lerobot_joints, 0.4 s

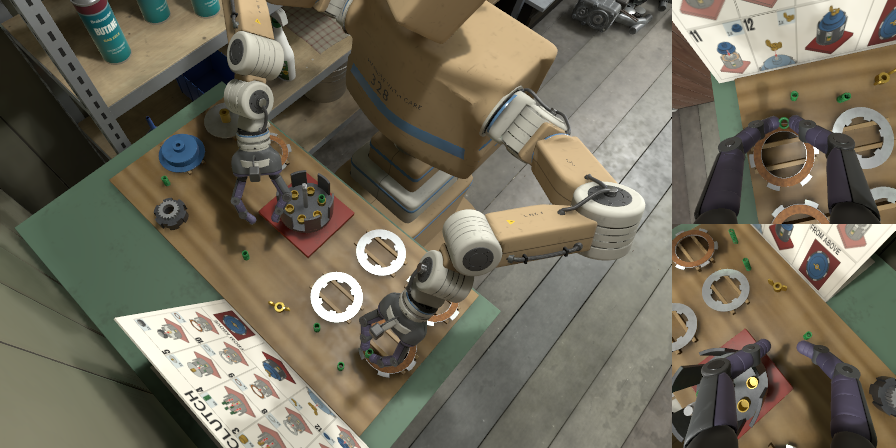R joints 132 7 -111 82 -45 20 -142, 528 10 132, 36 44 -82, 77 -64 0, 30, tips 0 -24 146, 0 23 146. L joints 139 43 -124 94 -60 9 -136, 556 340 102, 50 -6 -86, -13 -99 -1, 9, tips 0 13 146, 0 -12 146. Torso joints 293. Base. Camera 731 404 970, -32 -30 -90, -72 70 2
{"right_j1.pos": 132.2, "right_j2.pos": 7.5, "right_j3.pos": -111.4, "right_j4.pos": 82.0, "right_j5.pos": -45.0, "right_j6.pos": 19.6, "right_j7.pos": -142.3, "right_grip.pos": 24, "right_thumb_x.pos": 0.0, "right_thumb_y.pos": -23.5, "right_thumb_z.pos": 145.5, "right_index_x.pos": 0.0, "right_index_y.pos": 22.8, "right_index_z.pos": 146.2, "left_j1.pos": 138.6, "left_j2.pos": 43.0, "left_j3.pos": -124.3, "left_j4.pos": 94.2, "left_j5.pos": -60.5, "left_j6.pos": 8.8, "left_j7.pos": -136.4, "left_grip.pos": 7, "left_thumb_x.pos": 0.0, "left_thumb_y.pos": 13.1, "left_thumb_z.pos": 145.6, "left_index_x.pos": 0.0, "left_index_y.pos": -12.3, "left_index_z.pos": 146.2, "t1.pos": 293.3, "forward.pos": 0.0, "left.pos": 0.0, "turn_left.pos": 0.0}

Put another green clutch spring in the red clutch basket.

{"right_j1.pos": 122.5, "right_j2.pos": 5.7, "right_j3.pos": -116.9, "right_j4.pos": 69.8, "right_j5.pos": -36.9, "right_j6.pos": 19.7, "right_j7.pos": -152.5, "right_grip.pos": 24, "right_thumb_x.pos": 0.0, "right_thumb_y.pos": -23.6, "right_thumb_z.pos": 145.5, "right_index_x.pos": 0.0, "right_index_y.pos": 23.0, "right_index_z.pos": 146.1, "left_j1.pos": 143.2, "left_j2.pos": 36.1, "left_j3.pos": -118.5, "left_j4.pos": 108.0, "left_j5.pos": -64.7, "left_j6.pos": 8.0, "left_j7.pos": -116.9, "left_grip.pos": 0, "left_thumb_x.pos": 0.0, "left_thumb_y.pos": 5.4, "left_thumb_z.pos": 142.8, "left_index_x.pos": 0.0, "left_index_y.pos": -1.4, "left_index_z.pos": 141.8, "t1.pos": 292.6, "forward.pos": 0.0, "left.pos": -0.1, "turn_left.pos": 0.0}
